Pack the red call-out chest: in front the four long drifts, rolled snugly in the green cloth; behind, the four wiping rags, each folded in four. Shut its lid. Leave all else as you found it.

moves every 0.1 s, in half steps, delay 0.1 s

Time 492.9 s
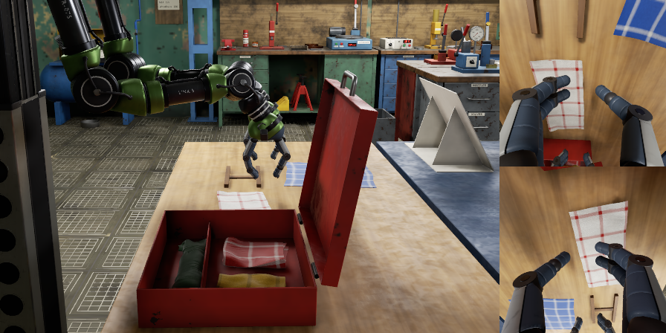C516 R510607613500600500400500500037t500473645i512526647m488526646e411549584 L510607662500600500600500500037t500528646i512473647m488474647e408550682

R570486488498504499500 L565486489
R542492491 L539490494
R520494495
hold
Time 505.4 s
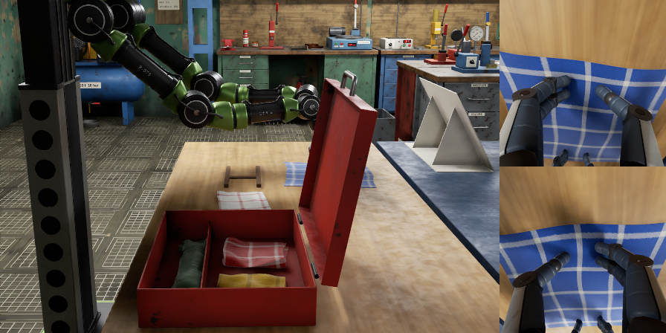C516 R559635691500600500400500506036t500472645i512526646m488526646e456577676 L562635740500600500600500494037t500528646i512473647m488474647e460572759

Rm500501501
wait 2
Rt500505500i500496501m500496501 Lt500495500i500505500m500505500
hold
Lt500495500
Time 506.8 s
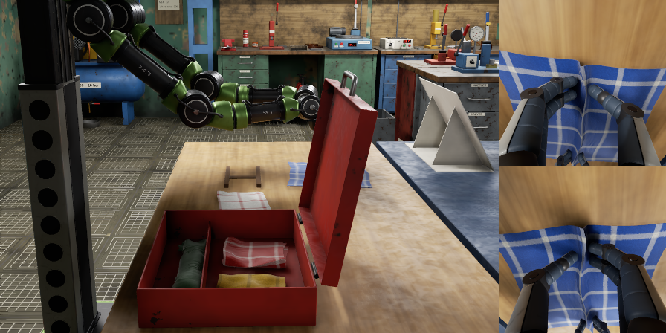C516 R559635691500600500400500506014t500485645i512516646m488516646e457577676 L563635740500600500600500494015t500516645i512484646m488484646e460571758

Rt500505500i500496500m500496500 Lt500496501i500504501m500504501
Rt500505500i500496500m500496500 Lt500496501i500504501m500504501
Rt500505500i500496501m500496501 Lt500496500i500504500m500504500
Rt500505500i500496501m500496501 Lt500495500i500505500m500505500
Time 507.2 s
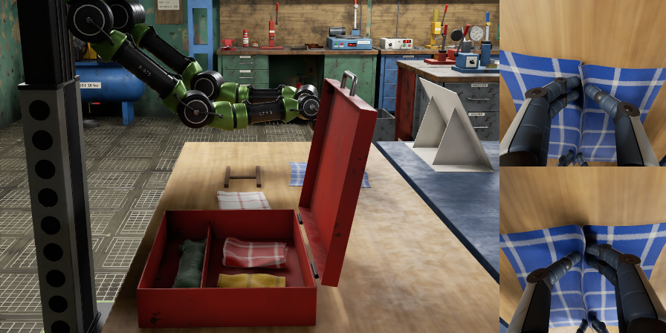C516 R560635691500600500400500506005t500489645i512512646m488511646e457577676 L563635740500600500600500494006t500511645i512488647m488489647e460572758

Rt500505500i500496500m500496500 Lt500495500i500505500m500505500
R498508499t500506500i500495500m500495500 Li500505500m500505500
Rt500502500i500494500m500494500 Lt500501500i500505500m500506500
Rt500501499i500498499 Li500506499m500507499
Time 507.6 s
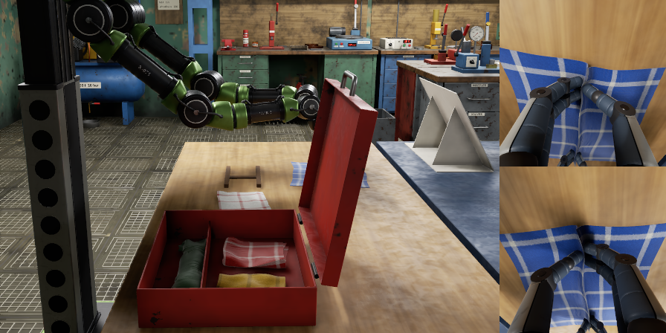C516 R559635691501600500400501506000t500492647i512510647m488509647e457577676 L563634740500600500600500494000t500508646i512492647m488492647e460571758

Rt500510496i500493497m500493497 Lt500500499i500507499m500502499
Rt500517493i500489495m500489495 Lt500497499i500502499m500502499
Rt500522489i500485493m500486493 Lt500491496i500505497m500506497
R496510499 Lt500486494i500509495m500511495
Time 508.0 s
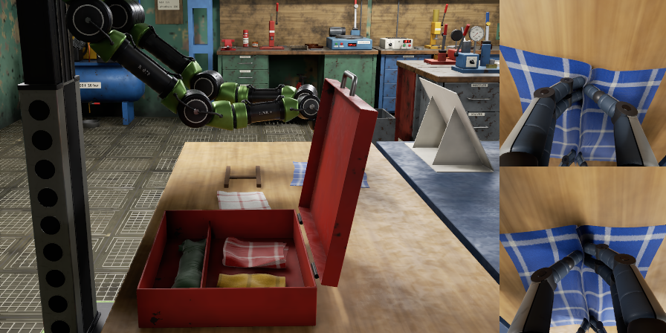C516 R560634691501600500400501506000t500492647i512510647m488508648e457577676 L562635740500600500600500494000t500510646i512495647m488494647e460571758

Lt500482492i500513494m500514494
Lt500483492m500514494
hold
hold
hold
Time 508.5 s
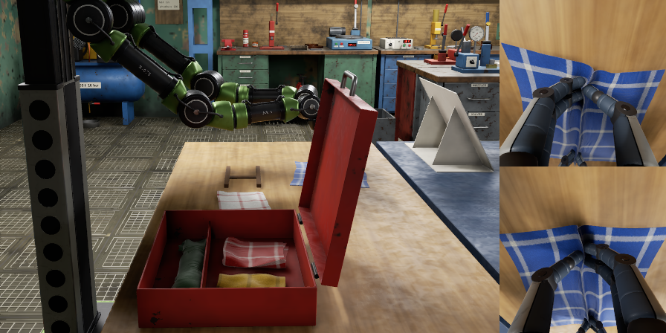C516 R560634691501600500400501506000t500492647i512510647m488508647e457577676 L563635740500600500600500494000t500508645i512495646m488495646e460571758

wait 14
R496500499 L496500501
R496490499 L496488501
R496474499 L496472501
R496456499 L496454501
R496442501 L496442501
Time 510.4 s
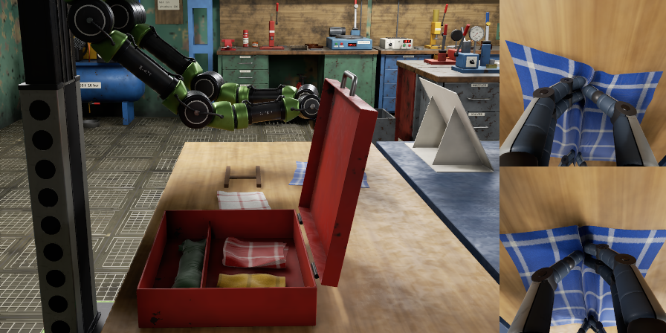C516 R560634691500600500400500506000t500492647i512510647m488508647e456577676 L563634740500600500600500494000t500508645i512495646m488495647e460572759

R494438500 L494440500
R496440501 L496440501
R500442500 L496442501500498500500
R500442500500498500500 L498442501
